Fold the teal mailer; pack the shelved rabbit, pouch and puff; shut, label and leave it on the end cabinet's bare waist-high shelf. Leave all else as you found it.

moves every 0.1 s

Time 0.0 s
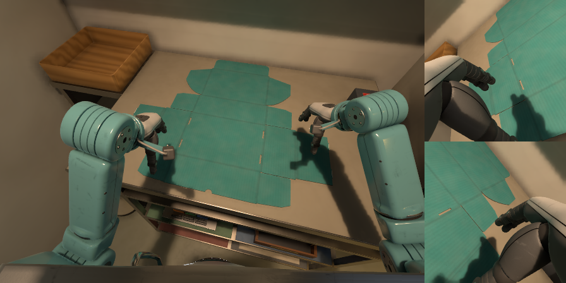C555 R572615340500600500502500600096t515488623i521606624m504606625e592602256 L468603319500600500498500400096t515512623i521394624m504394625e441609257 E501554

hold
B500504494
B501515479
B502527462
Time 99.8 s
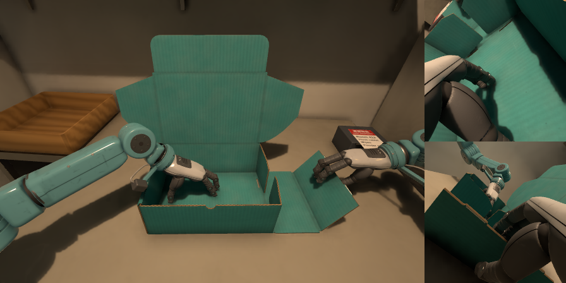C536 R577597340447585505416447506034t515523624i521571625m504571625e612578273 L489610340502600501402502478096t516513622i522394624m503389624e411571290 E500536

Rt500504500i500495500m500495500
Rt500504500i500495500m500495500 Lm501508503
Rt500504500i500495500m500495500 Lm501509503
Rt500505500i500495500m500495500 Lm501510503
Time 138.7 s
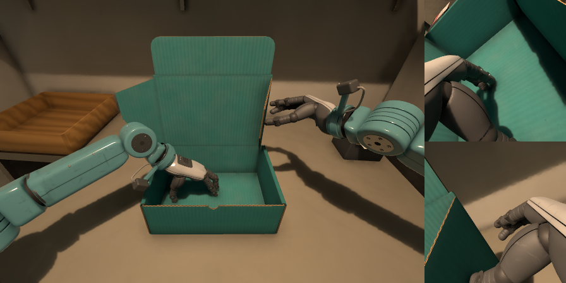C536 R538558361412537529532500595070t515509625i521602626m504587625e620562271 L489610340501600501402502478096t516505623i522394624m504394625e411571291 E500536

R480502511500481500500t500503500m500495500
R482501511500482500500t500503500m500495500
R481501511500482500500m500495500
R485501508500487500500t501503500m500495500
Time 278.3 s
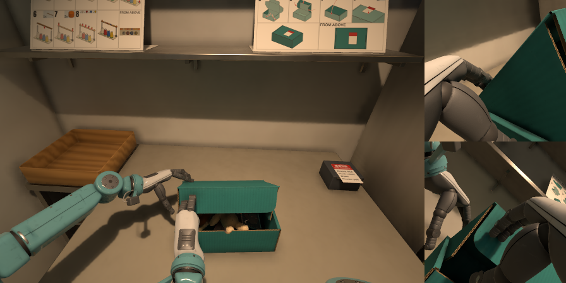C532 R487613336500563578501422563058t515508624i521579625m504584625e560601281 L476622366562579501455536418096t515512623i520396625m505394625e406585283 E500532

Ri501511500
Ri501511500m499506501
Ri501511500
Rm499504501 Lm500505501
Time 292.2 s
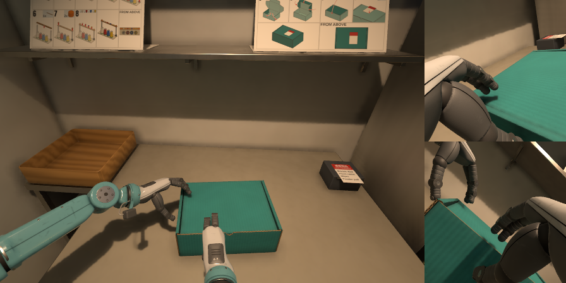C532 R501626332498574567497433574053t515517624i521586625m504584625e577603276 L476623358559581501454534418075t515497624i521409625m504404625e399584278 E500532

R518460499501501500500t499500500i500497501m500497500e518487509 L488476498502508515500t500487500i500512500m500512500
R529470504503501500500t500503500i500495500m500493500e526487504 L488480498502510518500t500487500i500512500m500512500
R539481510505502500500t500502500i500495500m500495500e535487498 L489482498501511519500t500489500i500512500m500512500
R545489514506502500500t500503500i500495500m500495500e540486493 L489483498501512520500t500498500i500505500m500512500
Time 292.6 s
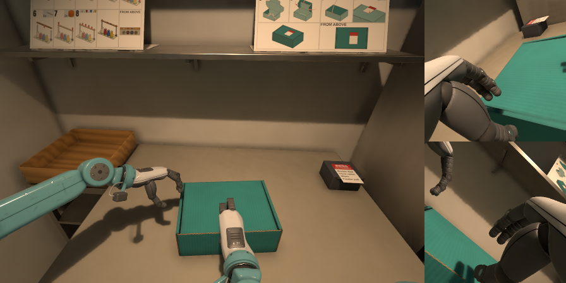C532 R513612334499572570498430572044t515519624i521578625m504578625e588597278 L470614357537593497436523427047t515483624i521423625m504419625e396572283 E500532

R548493516507502500500i500495500m500495500e541484490 L489484497502512520500t500498500i500505500m500505500
R549493517507503500500t500499500i500499500m500498500e540483487 L489484497502512520500t500498500m500505500
R549493517507503500500t501508498i500494499m500497499e537482486 L489484497502512520500
R549494516507502500500t500501500i500498500m500498500e535481485 L489484497502511520500i500502500m500502500
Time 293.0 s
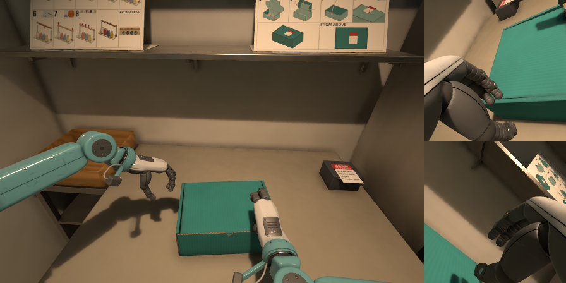C532 R531609340501565576500424565039t515520624i521574625m504574625e605590272 L464609356511599495422506438039t515481624i521427625m504426625e398562288 E500532

R547497517507502500500t500506500i500496500m500498500e531482485 L491487497502510517500t500494499i500505499m500503499
R545501519506502500500t499497501i500501501e524484486 L493489498501508513500t500499500i500501500m500501500
R540510523504502500500e516489489 L496494499500505508500i500498500
R533521527e507495495 Lm500499501
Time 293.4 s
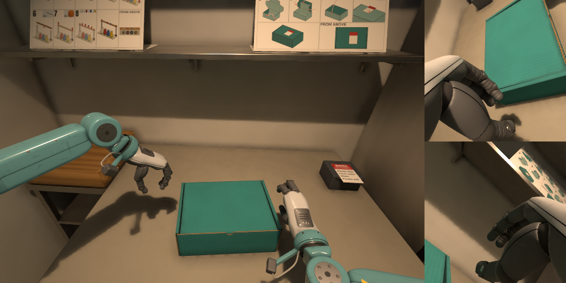C532 R553609350503558582502418558035t515523624i521572626m504572625e615583267 L460603355487599498415488449034t515478624i521429625m504428625e400556291 E500532

R529529530
R527531532t500499500
R527531531
R527531531
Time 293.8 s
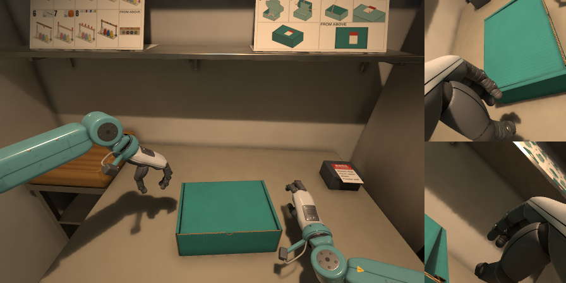C532 R565622363504557582502418557036t515521624i521572626m504572625e614585267 L460603355487599498415488450036t515479624i521427625m504427626e400556291 E500532

R523528527
R517521520
R510512511
R505505504e498498504
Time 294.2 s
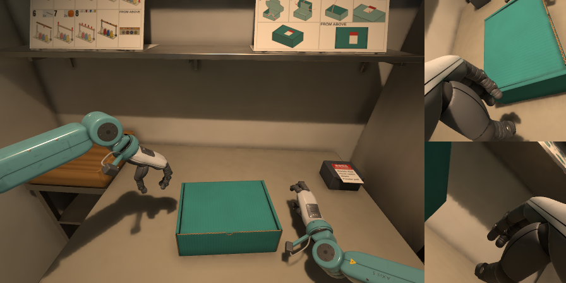C532 R573631372504558582502418558036t515521624i521572626m504572625e610587270 L460603355487599498415488450036t515479624i521427625m504427626e400556291 E500532

hold
hold
hold
hold
B500499500
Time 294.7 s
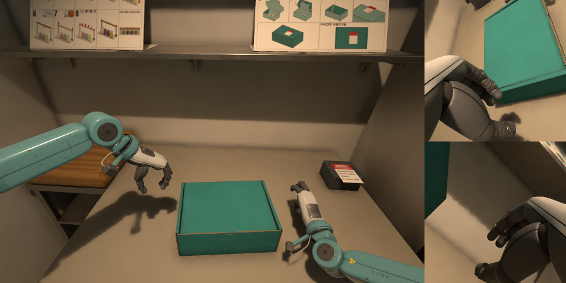C532 R573631372504558582502418558036t515521624i521572626m504572625e610587270 L460603355487599498415488450036t515479624i521427625m504427626e400556291 E500532

B502492499
R500500500 B504480497
B507466494
B510455492
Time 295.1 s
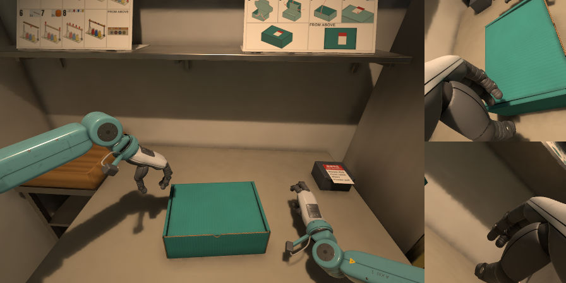C532 R573631372504558582502418558036t515521624i521572626m504572625e608587270 L460603355487599498415488450036t515479624i521427625m504427626e397556290 E500532

B512447491
B512443491
B512442491
B512443491
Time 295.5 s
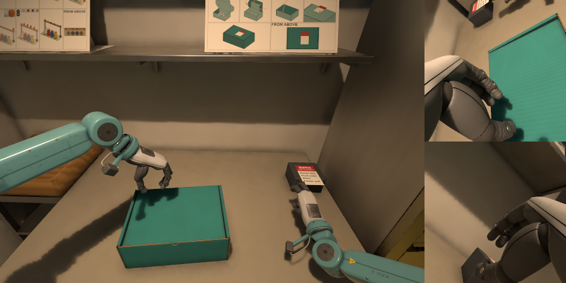C532 R573631372504558582502418558036t515521624i521572626m504572625e606587270 L460603355487599498415488450036t515479624i521427625m504427626e396556290 E500532

B511448491
B510456493
B507467495
B504479496
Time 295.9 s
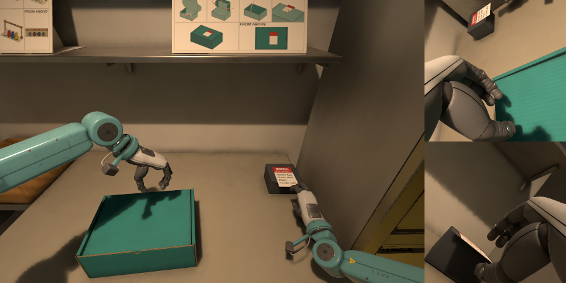C532 R572632372503558582502418558036t515521624i521572626m504572625e608586270 L459603355487599498415487450036t515479624i521427625m504427626e398556290 E500532

hold
hold
hold
hold
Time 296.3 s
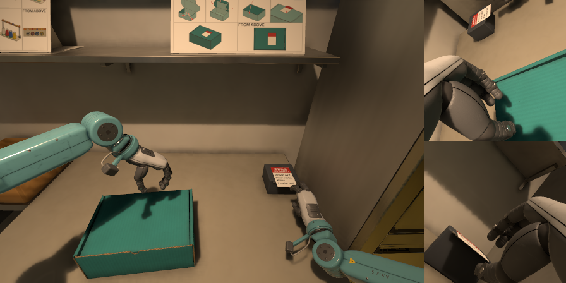C532 R573631372504558582502418558036t515521624i521572626m504572625e611587270 L460603355487599498415488450036t515479624i521427625m504427626e400556291 E500532

hold
hold
hold
hold
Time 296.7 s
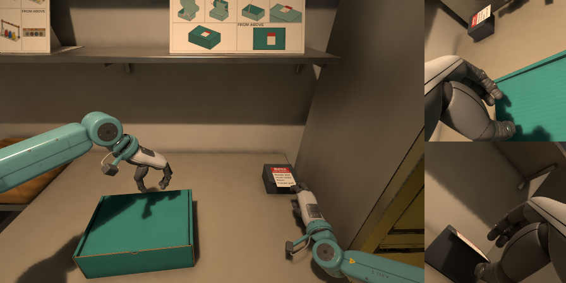C532 R573631372504558582502418558036t515521624i521572626m504572625e610587270 L460603355487599498415488450036t515479624i521427625m504427626e400556291 E500532

hold
R501505516500499500500
R502509531500498500500
R502508537500498500500
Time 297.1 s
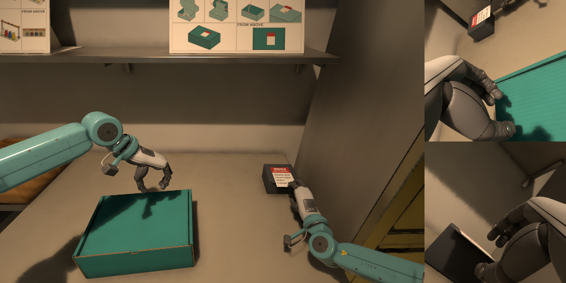C532 R573634380502558582501418558036t515521624i521572626m504572625e606588274 L460603355487599498415488450036t515479624i521427625m504427626e400556291 E500532

R501505534
R501502528
R501501522
R500501513
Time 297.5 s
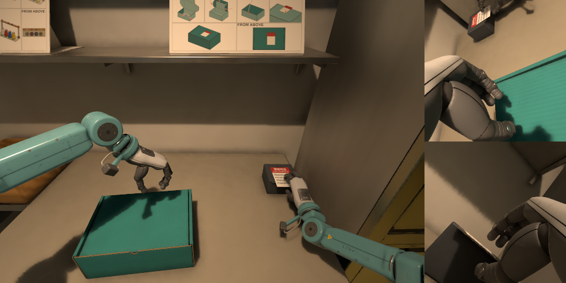C532 R574635391502558582501418558036t515521624i521572626m504572625e595589281 L460603355487599498415488450036t515479624i521427625m504427626e400556291 E500532

hold
hold
hold
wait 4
Rt500505500i500494499m500496500
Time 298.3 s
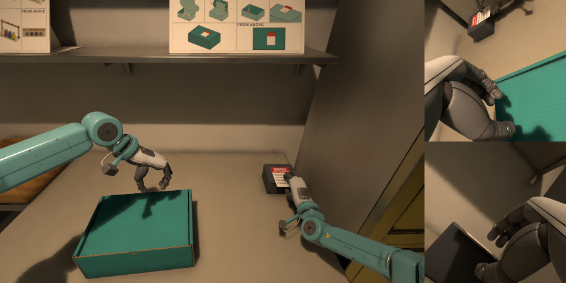C532 R573635392502558582501418558036t515521624i521572626m504572625e594589282 L460603355487599498415488450036t515479624i521427625m504427626e400556291 E500532

hold
Rt500505500i500494500m500496500
Rt500504500i500496500m500496500
Rt500504500i500496500m500496500
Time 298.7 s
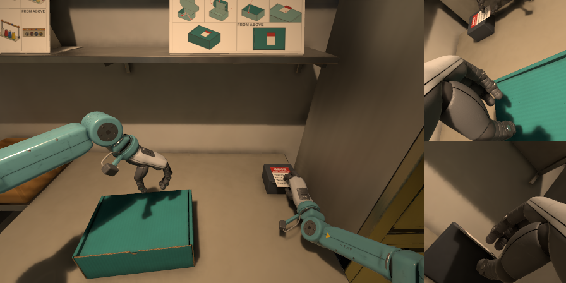C532 R573635392502558582501418558025t515526624i521566625m504567625e594589282 L460603355487599498415488450036t515479624i521427625m504427626e400556291 E500532

Rt500504500i500495500m500496500
Rt500504500i500496500m500496500
Rt500504500i500495500m500496500
Rt500504500i500495500m500496500
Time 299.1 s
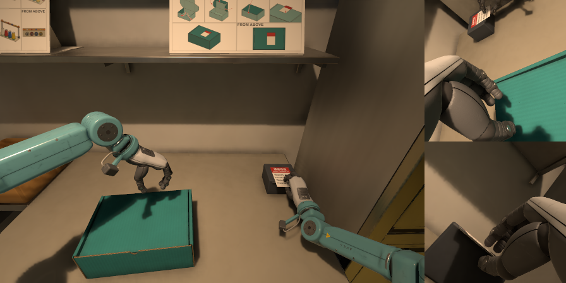C532 R573635392502558582501418558014t515532624i521559625m504562625e594589282 L460603355487599498415488450036t515479624i521427625m504427626e400556291 E500532

Rt500504500i500495500m500496500
Rt500504500i500495500m500496500
R499501500t500504500i500498500m500496500
Rt500504500i500500499m500496500
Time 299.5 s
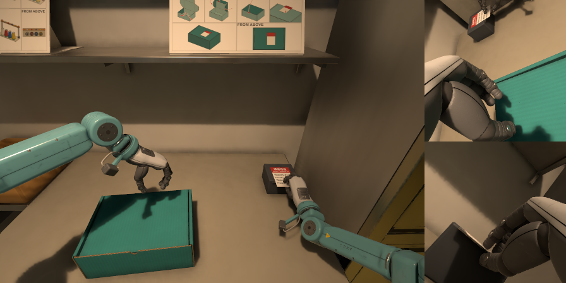C532 R573635392502557582501418557006t515536624i521556626m504557625e594589282 L460603355487599498415488450036t515479624i521427625m504427626e400556291 E500532

Rt500505500m500496500
Rt500505498i499494498m500499499
Rt502517493i499486496m500495497
Rt503526487i498480492m501490495
